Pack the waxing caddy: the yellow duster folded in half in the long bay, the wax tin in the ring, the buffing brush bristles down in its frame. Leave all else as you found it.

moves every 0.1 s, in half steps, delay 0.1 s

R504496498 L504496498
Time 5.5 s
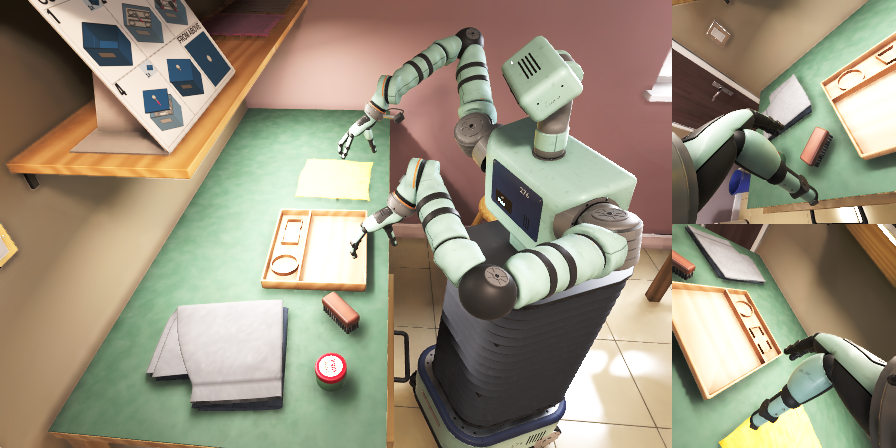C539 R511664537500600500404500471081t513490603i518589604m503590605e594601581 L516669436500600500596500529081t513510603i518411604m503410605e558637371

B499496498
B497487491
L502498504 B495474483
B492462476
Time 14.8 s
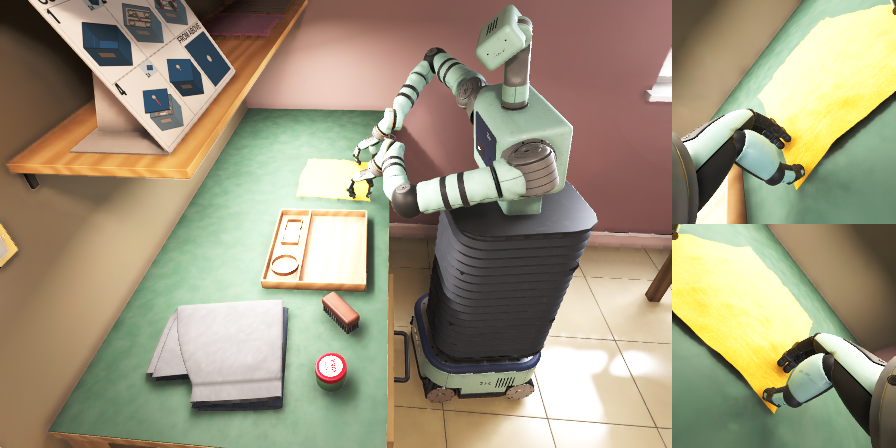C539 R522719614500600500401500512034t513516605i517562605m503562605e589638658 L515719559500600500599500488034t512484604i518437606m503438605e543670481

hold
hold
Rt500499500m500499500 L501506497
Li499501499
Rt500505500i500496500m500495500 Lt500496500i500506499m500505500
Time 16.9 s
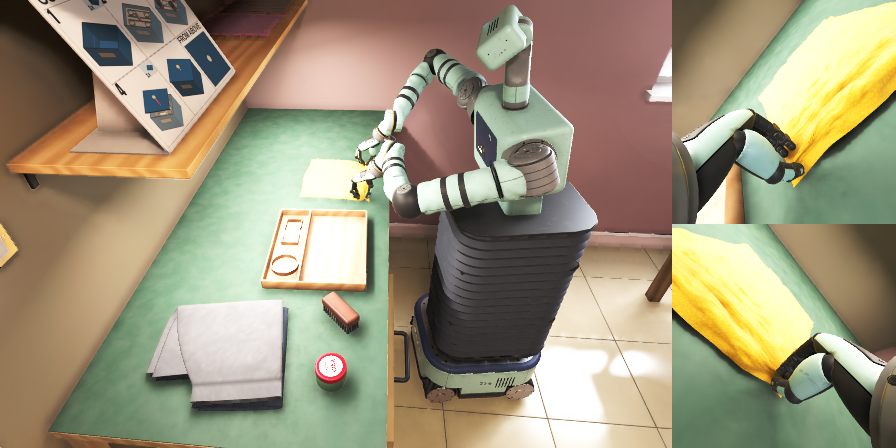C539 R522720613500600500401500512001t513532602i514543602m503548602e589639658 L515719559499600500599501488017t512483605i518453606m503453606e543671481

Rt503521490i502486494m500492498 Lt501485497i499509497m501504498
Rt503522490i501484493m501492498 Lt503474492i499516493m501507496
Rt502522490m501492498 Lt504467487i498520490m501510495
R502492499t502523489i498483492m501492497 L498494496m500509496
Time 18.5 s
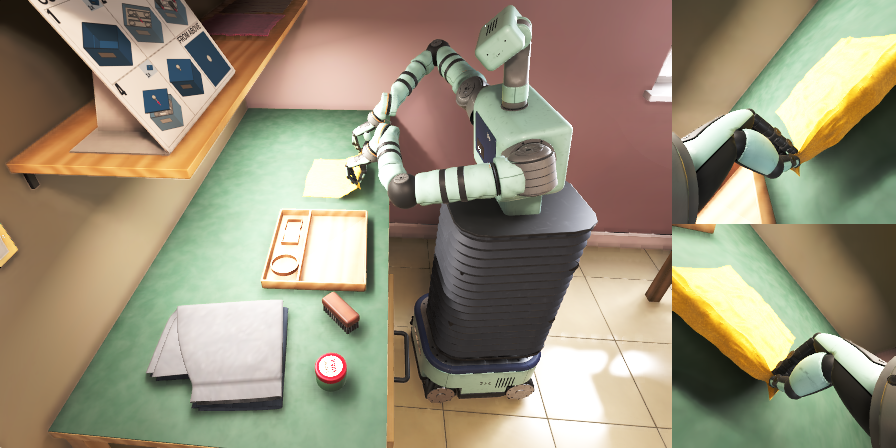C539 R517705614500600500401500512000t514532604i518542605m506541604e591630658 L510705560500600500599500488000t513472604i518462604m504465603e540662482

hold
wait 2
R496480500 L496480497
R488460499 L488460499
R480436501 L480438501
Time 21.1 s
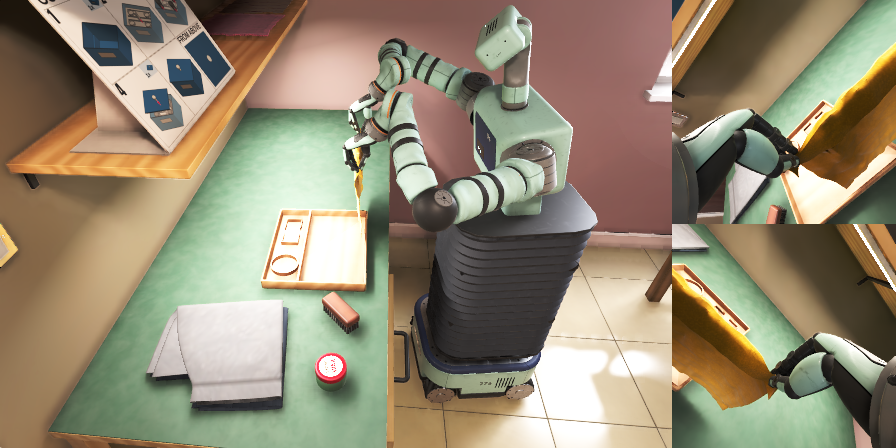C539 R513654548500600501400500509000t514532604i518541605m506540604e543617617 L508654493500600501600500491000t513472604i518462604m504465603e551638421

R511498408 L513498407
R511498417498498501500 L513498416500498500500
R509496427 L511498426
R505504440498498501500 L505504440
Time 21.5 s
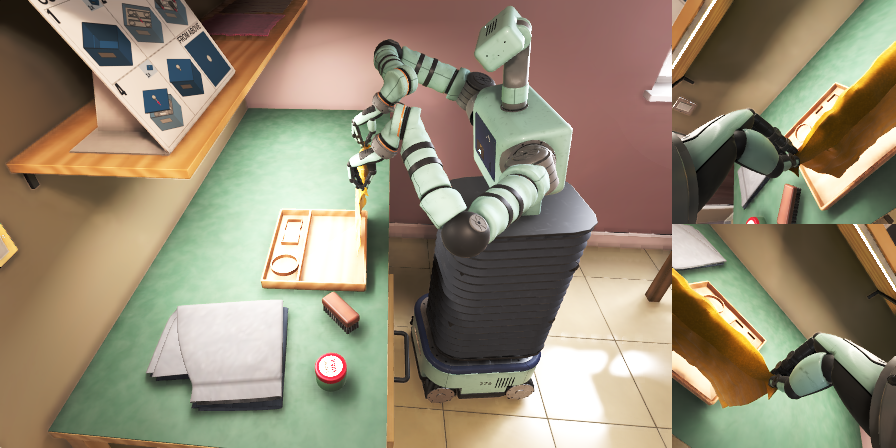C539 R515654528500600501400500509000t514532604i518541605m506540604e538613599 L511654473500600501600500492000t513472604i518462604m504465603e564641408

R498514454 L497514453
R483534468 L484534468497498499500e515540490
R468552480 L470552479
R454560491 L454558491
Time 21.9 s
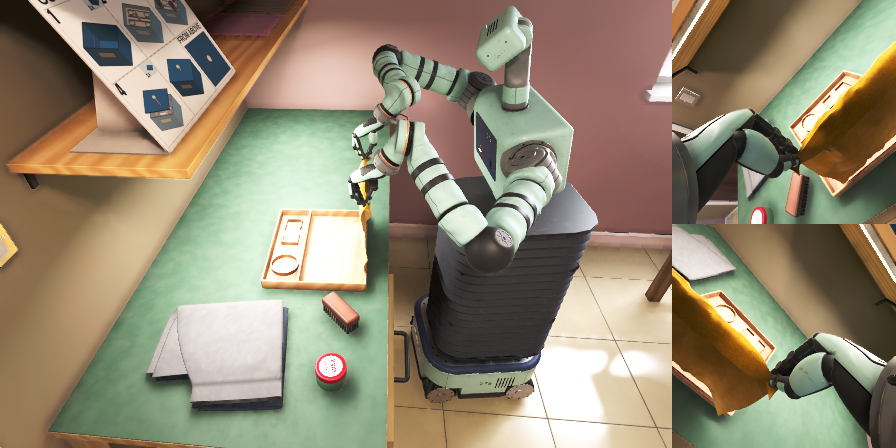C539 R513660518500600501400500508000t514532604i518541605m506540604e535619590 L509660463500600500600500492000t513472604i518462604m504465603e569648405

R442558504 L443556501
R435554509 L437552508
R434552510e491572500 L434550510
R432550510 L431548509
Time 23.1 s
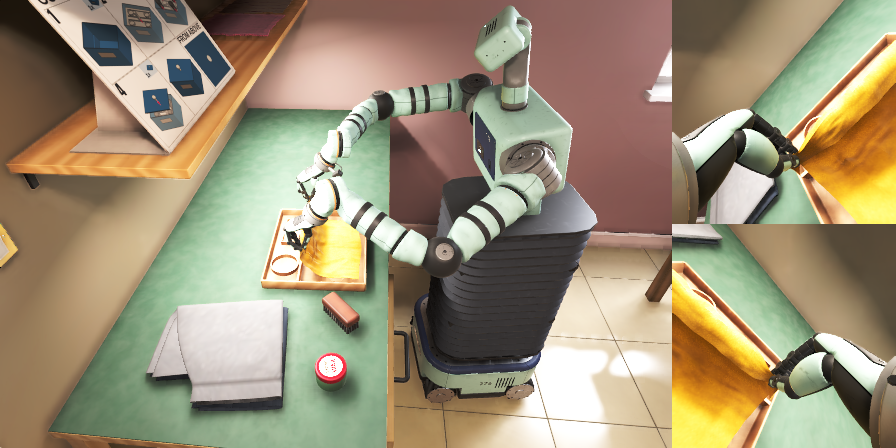C539 R471694519501600501400501508000t514532604i518541605m506540604e532649583 L467694465501600500600499493000t513472604i518462604m504465603e552669428

R536500501 L536498501
R564504498 L563502497501500502500
R578514496 L578512496e544528461
R578530496 L578528496
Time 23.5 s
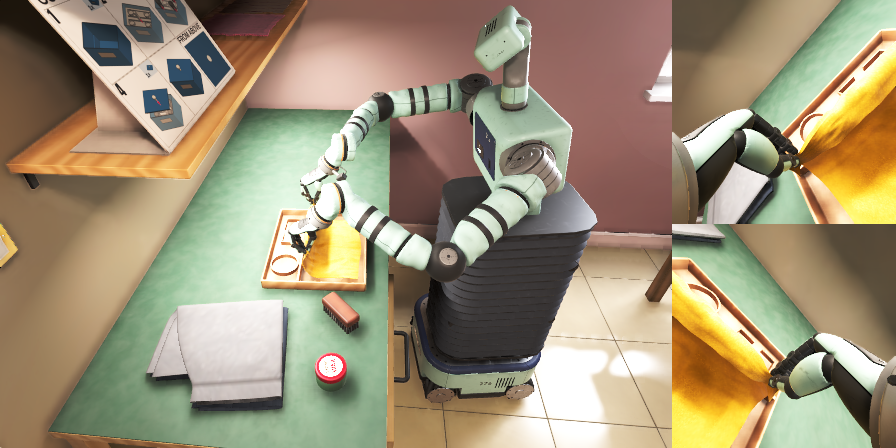C539 R480696519500600500400500508000t514532604i518541605m506540604e532650588 L476696464499600500600501493000t513472604i518462604m504465603e560673421

R573542496 L573540496
R565542498 L565542498
R557538499 L557540499
R547532500 L546532498
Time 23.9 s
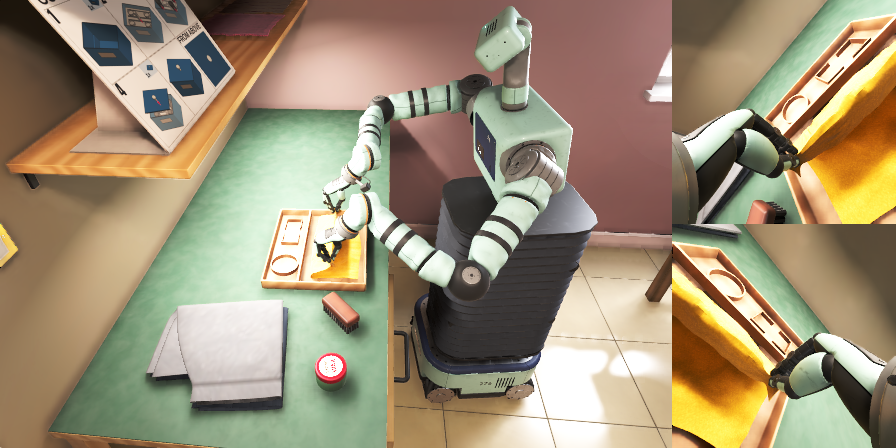C539 R495705518500600500400500508000t514532604i518541605m506540604e533656590 L490705463499600500600501493000t513472604i518462604m504465603e571678414

R535524499e502510499 L535524499
R520514499 L521512501
hold
L503498501
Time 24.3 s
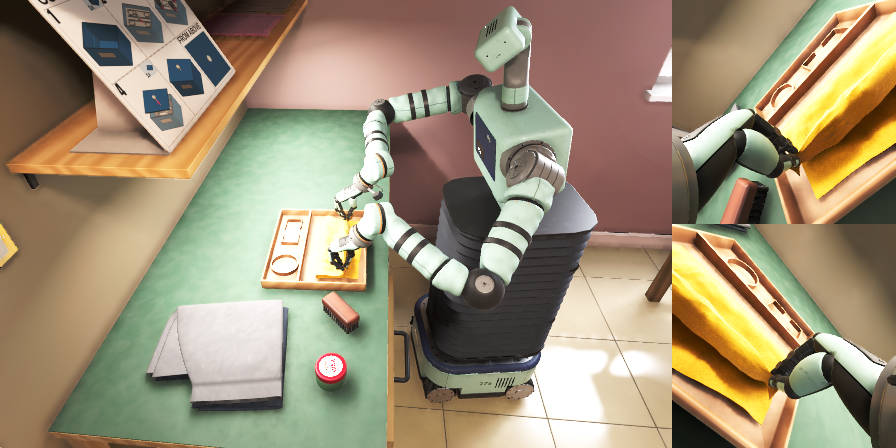C539 R501710517500600500400500508000t514532604i518541605m506540604e534657590 L497710463500600500600500493000t513472604i518462604m504465603e575680412

R502496504
hold
hold
R507502501 L512502503
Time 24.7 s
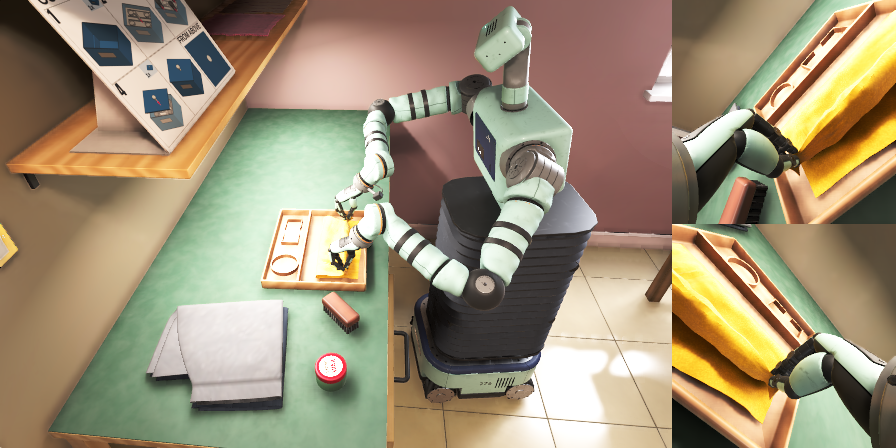C539 R501710518500600500400500508000t514532604i518541605m506540604e533657590 L497710463500600500600500493000t513472604i518462604m504465603e575680412

R514510502 L525508501
R519516502 L529514500
R521518501 L529518500
R516518501 L525520501
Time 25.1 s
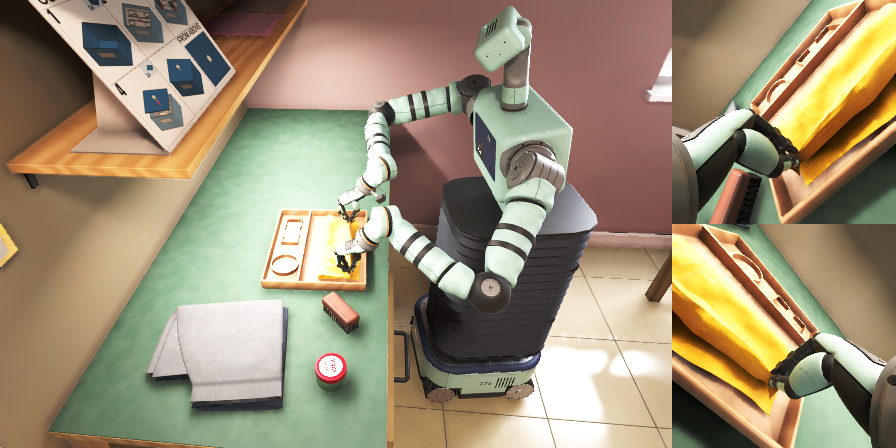C539 R504713518500600500400500508000t514532604i518541605m506540604e534660590 L502714463500600500600500493000t513472604i518462604m504465603e579682410

R512516501 L519516502
R507510501 L510508502
hold
L500500500
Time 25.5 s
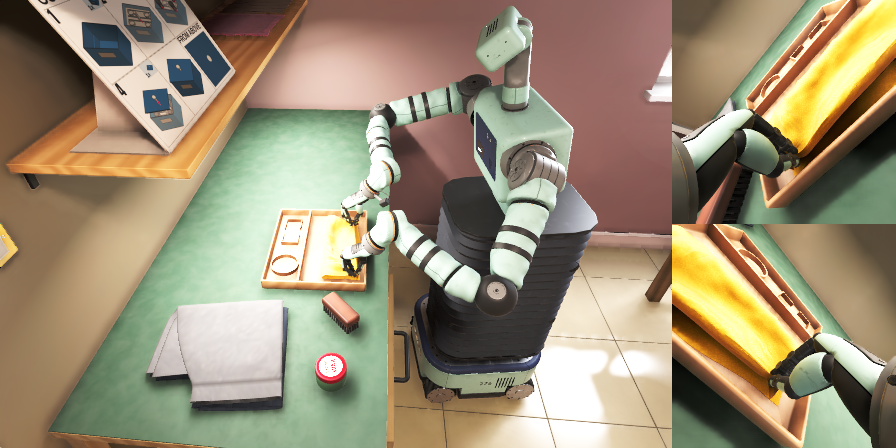C539 R506716517500600500400500508000t514532604i518541605m506540604e535661590 L504716463500600500600500493000t513472604i518461604m504465603e581683410

hold
R502498504
hold
hold
hold
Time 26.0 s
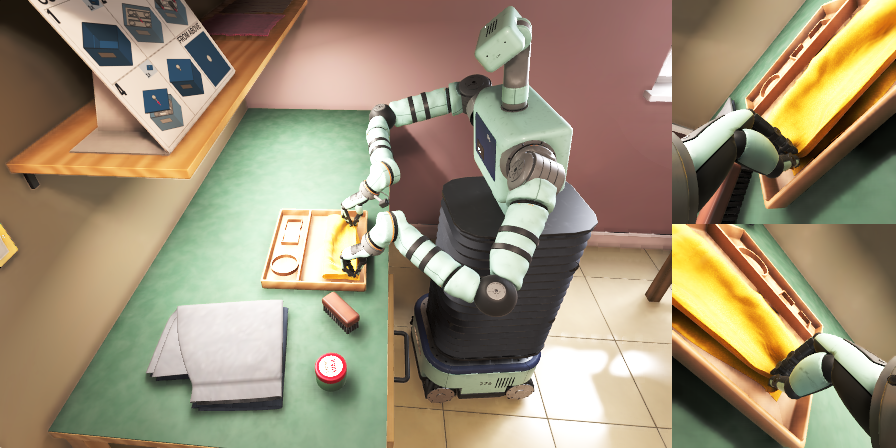C539 R505716518500600500400500508000t514532604i518541605m506540604e535661590 L504716463500600500600500493000t513472604i518461604m504465603e581683410

Rt502525488i497483491m498494496 Lt503473488i498516491m501503497
Rt500510496i499499499m498503499 Lt501487496i500500499m500492501
Rt499495500i499511500m498512501 Lt500501500i500486502m499482503
Rt499491501i499514501m499513501 Lt500506500i500484501m500483502
Rt499488501i499514499m499514501 Lt500509501i499484500m501486501
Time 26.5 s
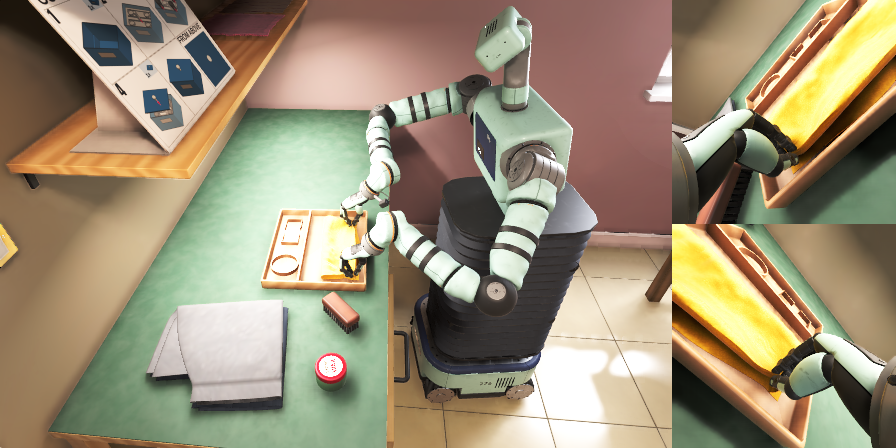C539 R505716518500600500400500508008t513529604i518550606m504550605e535661590 L504716463500600500600500493008t513472604i518451606m503451605e581683410

Rt499493501i500507500m499507501 Lt500506501i500492500m501493500
Rt500498500i500501499m500502500 Li500498500
Rm500499500
R503486501i500499500 L503484501t500499500
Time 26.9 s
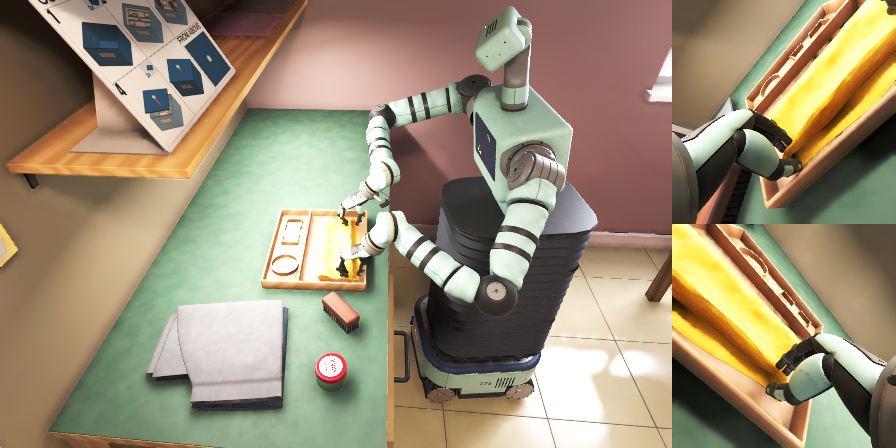C539 R505716518500600500400500508021t513523604i517556605m503556605e535661590 L504716463500600500600500493021t513478605i518444605m504444605e581683410

R501468502 L503466501
R502448504 L501444497500498500500
R503432507t500498500i500502500m500502500 L499426494t500501500i500499500m500499500
R501430530500498500500t500492500i500507500m500508500 L495434467500490500500t500507500i500494500m500494500
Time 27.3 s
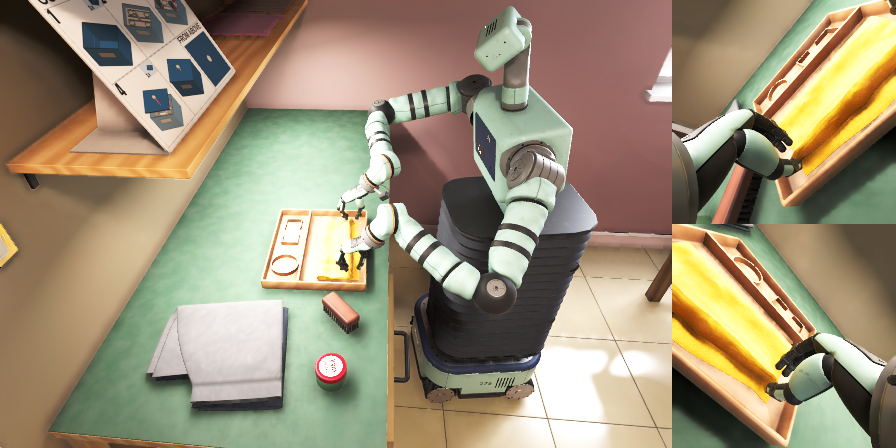C539 R505706518500600500400500508021t513523604i517556605m503556605e533655591 L504706462500600500600500494020t513477605i518444605m504444605e579677408

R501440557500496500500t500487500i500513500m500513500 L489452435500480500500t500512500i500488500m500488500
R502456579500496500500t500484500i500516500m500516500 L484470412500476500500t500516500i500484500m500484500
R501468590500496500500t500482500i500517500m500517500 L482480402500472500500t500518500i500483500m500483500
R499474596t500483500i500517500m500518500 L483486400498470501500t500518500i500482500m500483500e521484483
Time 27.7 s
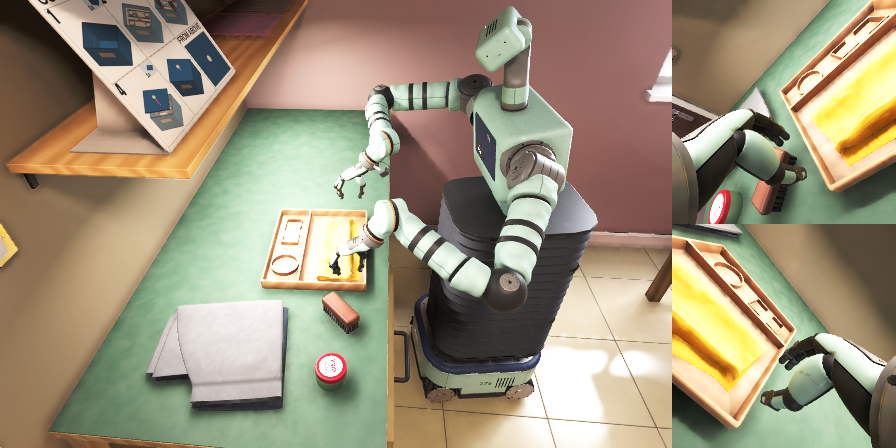C539 R505696534500600500400500505055t513506604i517574606m503573605e536649608 L501699443500600501599500511053t513493605i518427606m504427606e583669402

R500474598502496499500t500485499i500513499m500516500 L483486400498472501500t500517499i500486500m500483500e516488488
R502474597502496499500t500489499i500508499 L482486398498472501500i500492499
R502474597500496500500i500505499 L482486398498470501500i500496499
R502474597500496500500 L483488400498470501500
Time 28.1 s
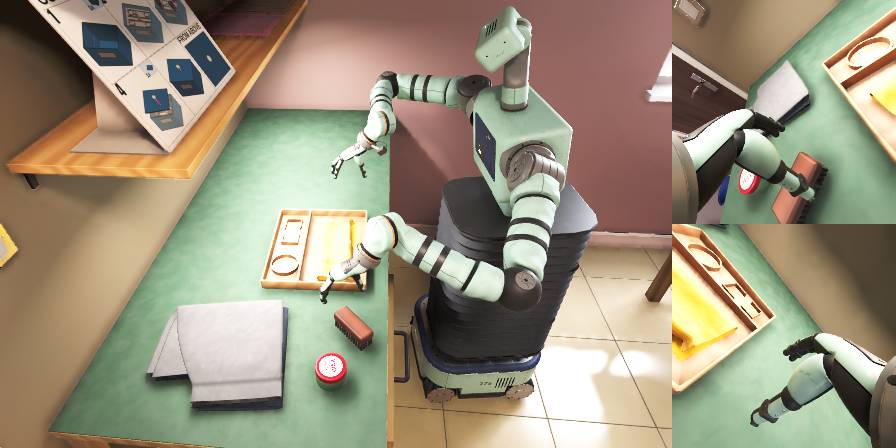C539 R505691555499600500400499501081t513490603i518588605m503589605e545645628 L496696421500600501595500533081t512509604i518413605m503411606e587666399

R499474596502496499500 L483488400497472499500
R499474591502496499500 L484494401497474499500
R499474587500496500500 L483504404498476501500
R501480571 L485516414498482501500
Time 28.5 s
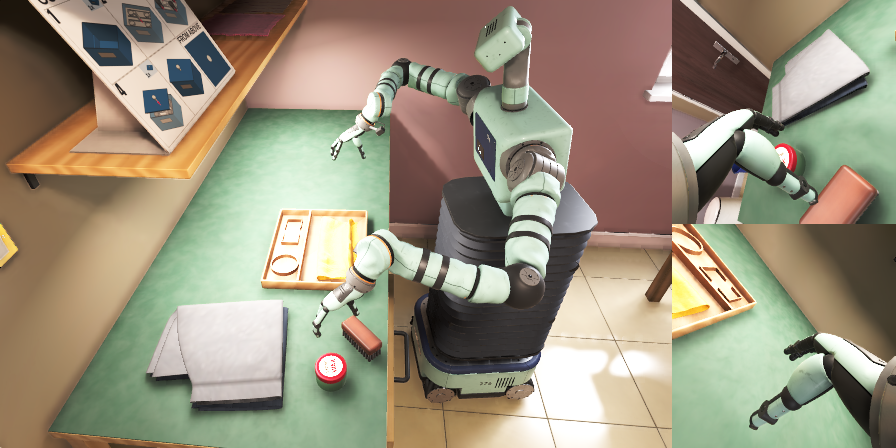C539 R504686575499600500400499498081t513489603i518589604m503589605e560640644 L492696399500600501586499551081t513510603i518411604m503410606e586663398

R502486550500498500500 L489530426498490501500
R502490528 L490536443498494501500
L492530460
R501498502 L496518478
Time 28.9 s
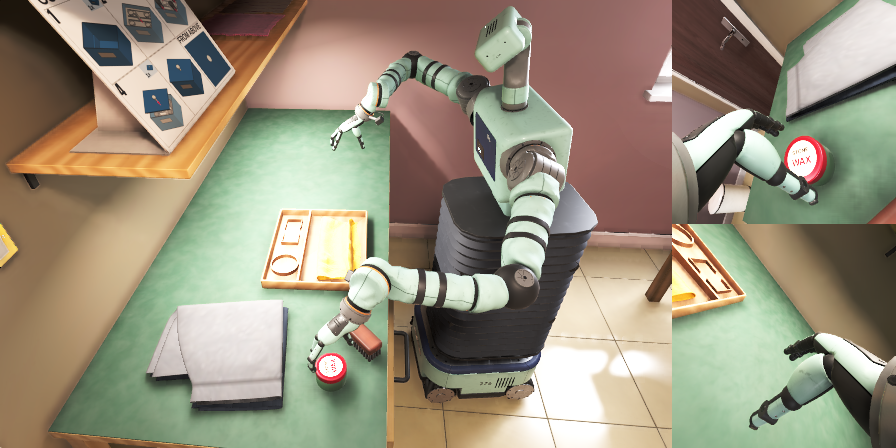C539 R504684582500600500400500497081t513489603i518589604m503589605e566637648 L490703385500600501583499555081t513510603i518411604m503410606e584666400

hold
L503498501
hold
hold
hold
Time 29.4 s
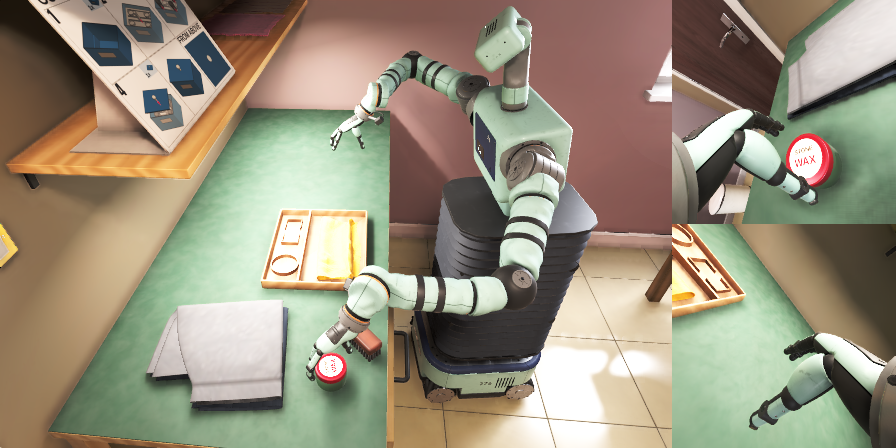C539 R504684582500600500400500497081t513489603i518589604m503589605e566637648 L490704384500600500583500555081t513510603i518411604m503410606e584666400

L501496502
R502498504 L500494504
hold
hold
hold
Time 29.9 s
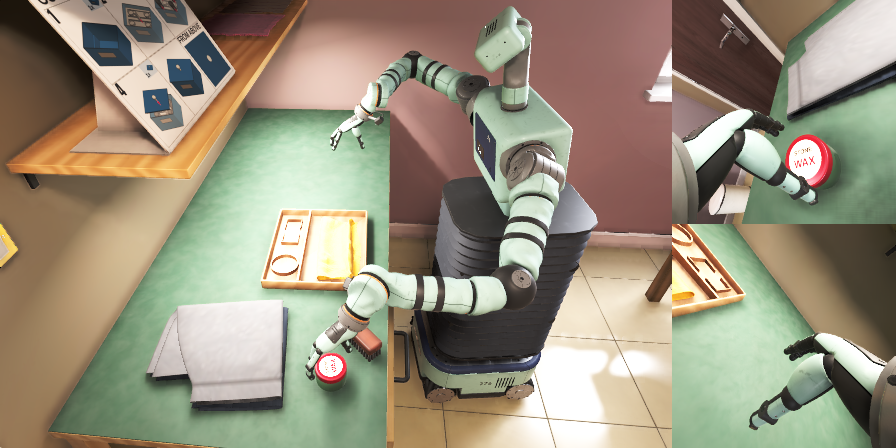C539 R504684582500600500400500497081t513489603i518589604m503589605e566637648 L489704384500600500583500555081t513510603i518411604m503410606e584666400

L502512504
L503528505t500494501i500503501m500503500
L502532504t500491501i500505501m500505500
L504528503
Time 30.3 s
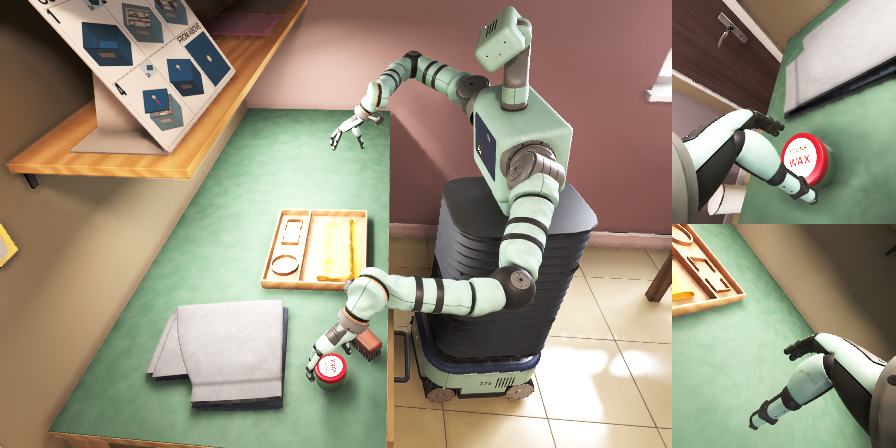C539 R504684582500600500400500497081t513489603i518589604m503589605e566637648 L489708385500600500583500555081t513507604i518413605m503412606e584669401

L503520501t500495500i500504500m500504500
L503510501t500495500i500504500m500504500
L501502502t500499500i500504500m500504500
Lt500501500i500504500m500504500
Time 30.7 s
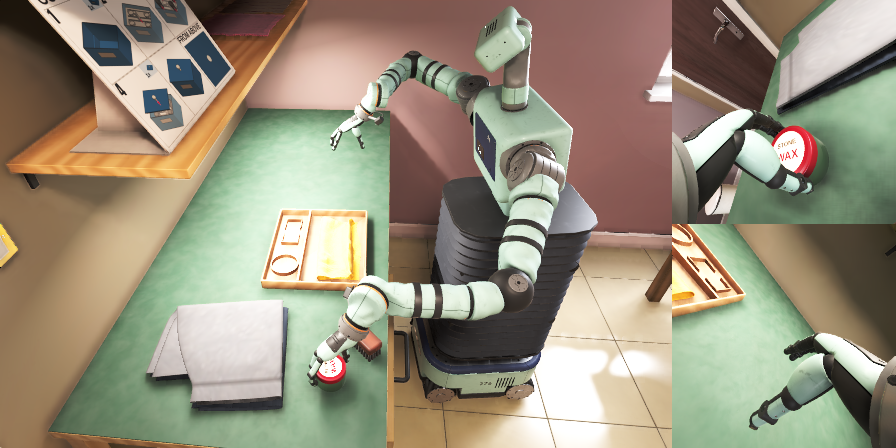C539 R504684582500600500400500497081t513489603i518589604m503589605e566637648 L490712385500600500583500555069t513500604i518419606m504417605e584670402

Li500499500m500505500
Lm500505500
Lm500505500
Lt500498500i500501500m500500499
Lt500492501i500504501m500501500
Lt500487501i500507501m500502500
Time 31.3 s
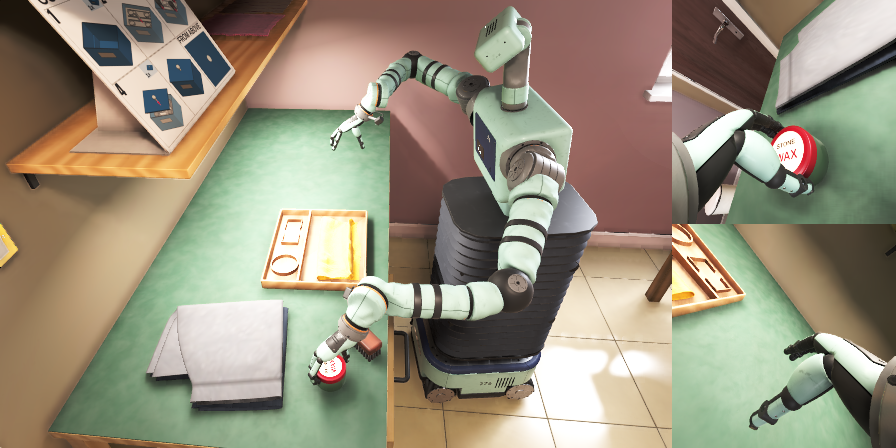C539 R504684582500600500400500497081t513489603i518589604m503589605e566637648 L489712385500600500583500555067t513501604i518420606m504422605e584670402

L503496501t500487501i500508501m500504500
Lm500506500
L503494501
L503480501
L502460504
